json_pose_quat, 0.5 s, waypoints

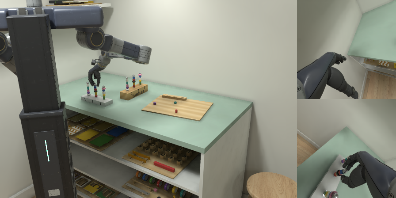R 522 -202 122, 0 -1 -100, 68 74 -1, 20, tips 15 29 124, 24 65 126, 6 64 125, -10 41 66, -21 39 60. L 495 182 246, 0 0 -100, -100 0 0, 96, tips 15 12 123, 21 -106 124, 4 -106 125, -13 -107 122, -28 -104 102. Base. Camera -1255 -245 683, 92 -15 -36, -17 -98 -2
{"right": {"position": [0.522, -0.202, 0.122], "rotation": [0.001, 0.363, 0.932, -0.005], "gripper": 0.020, "thumb": [0.015, 0.029, 0.124], "index": [0.024, 0.065, 0.126], "middle": [0.006, 0.064, 0.125], "ring": [-0.010, 0.041, 0.066], "little": [-0.021, 0.039, 0.060]}, "left": {"position": [0.495, 0.182, 0.246], "rotation": [0.000, 0.707, -0.707, -0.001], "gripper": 0.096, "thumb": [0.015, 0.012, 0.123], "index": [0.021, -0.106, 0.124], "middle": [0.004, -0.106, 0.125], "ring": [-0.013, -0.107, 0.122], "little": [-0.028, -0.104, 0.102]}, "base": [0.000, 0.000, 0.000]}

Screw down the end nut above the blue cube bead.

{"right": {"position": [0.524, -0.200, 0.123], "rotation": [-0.001, -0.095, 0.995, -0.002], "thumb": [0.015, 0.030, 0.124], "ring": [-0.010, 0.041, 0.065]}, "left": {"position": [0.496, 0.182, 0.246], "rotation": [0.001, 0.707, -0.707, -0.002]}}
